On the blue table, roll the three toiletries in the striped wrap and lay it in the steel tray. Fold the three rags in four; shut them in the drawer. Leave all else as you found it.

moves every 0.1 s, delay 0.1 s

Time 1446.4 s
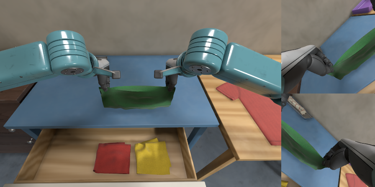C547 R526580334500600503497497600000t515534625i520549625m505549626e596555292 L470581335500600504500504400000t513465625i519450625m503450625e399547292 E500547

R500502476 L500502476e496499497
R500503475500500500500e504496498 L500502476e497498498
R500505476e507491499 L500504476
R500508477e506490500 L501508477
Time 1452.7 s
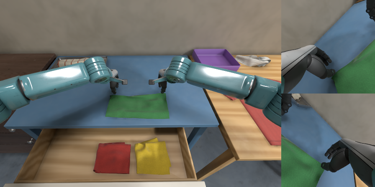C547 R526610364500600504497496600024t515527624i521567625m504566625e588558295 L470610364500600503499504400024t515473624i521434625m504434625e409557295 E500547

R501486500 L499486500
R501486498 L499486499
R501487498 L499487499
R501489499 L499489499
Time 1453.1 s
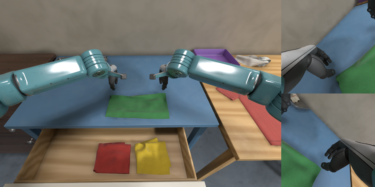C547 R527605364500600504497496600024t515527624i521567625m504566625e588555295 L469605364500600504499504400024t515473624i521434625m504434625e408555295 E500547

R501492500 L500492499
R500496500 L500496499
hold
R500500500 L500500500
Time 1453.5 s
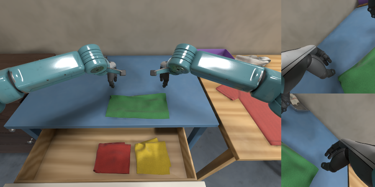C547 R527601364500600504497496600024t515527624i521567625m504566625e589554296 L469601364500600504499504400024t515473624i521434625m504434625e408553295 E500547

hold
R500500499499499500500t500497500i500503500m500504500 Lt500503500i500497500m500497500
R499500497500496500500t500491500i500508500m500509500 L501500500500503500500t500508500i500491500m500491500e498496500
R499499495500493500500t500490500i500509500m500509500 L502499499501507500500t500509500i500491500m500490500
R498499491501488500500t500493500 L502499498501512500500
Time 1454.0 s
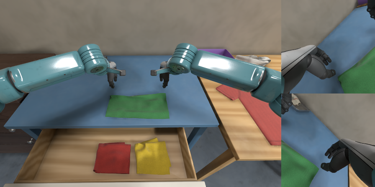C547 R527601363500600503495497600031t515524624i521570625m504570625e589554295 L469601363501600503498503400031t515476624i521430625m504430625e407553295 E500547

R497498488501485500500e514496494 L503498497501515499500
R497499486500483500500m500501500 L504498498501517499500
R497498487500483500500 L504498498501517500500
R497499487501483501500 L503499498500516500500
